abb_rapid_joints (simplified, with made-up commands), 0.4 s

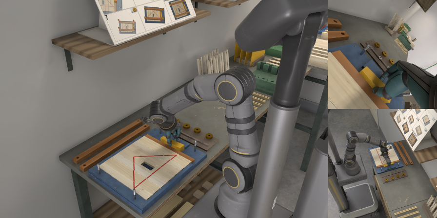R joints 16 8 19 124 -45 58 116, 400 -86 43, -1 4 -100, 6 -100 -5, 10, tips 13 23 104, 13 52 105, 6 38 53. Torso joints 419. Base. Camera -221 674 807, 56 -64 -53, -75 -66 -1
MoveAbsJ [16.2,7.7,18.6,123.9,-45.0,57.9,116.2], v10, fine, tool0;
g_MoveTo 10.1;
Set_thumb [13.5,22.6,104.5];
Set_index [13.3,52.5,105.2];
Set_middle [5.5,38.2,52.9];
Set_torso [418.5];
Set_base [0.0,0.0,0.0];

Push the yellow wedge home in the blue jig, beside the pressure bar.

MoveAbsJ [16.1,8.0,18.5,123.5,-45.1,57.8,116.3], v10, fine, tool0;
g_MoveTo 0.0;
Set_thumb [14.5,35.6,100.5];
Set_index [14.9,41.1,101.5];
